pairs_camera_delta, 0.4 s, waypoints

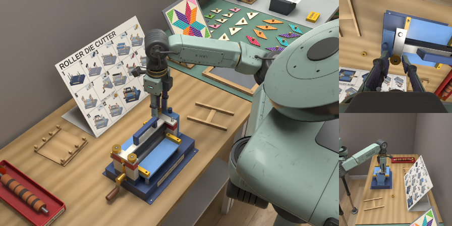R -39 -15 1248, -1 73 68, -43 61 -66, 33. Base. Camera 1022, 1 -73 -68

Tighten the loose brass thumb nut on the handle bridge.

position x=+0 y=+0 z=+0 rotation rx=+0.4 ry=-40.3 rz=-37.8 grip=-1 | base forward=+0 left=+0 turn_left=+0.0
